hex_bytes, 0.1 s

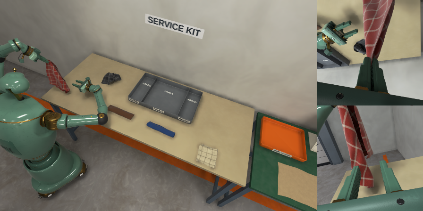R -633 1140 1111, -93 3 36, 36 1 93, 36. L -787 923 1117, 49 82 29, -49 -1 87, 2. Base. Camera 1287, 5 78 62, 100 -7 0

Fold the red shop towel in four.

800800800800800800AC7800800800800800800FFC800800800
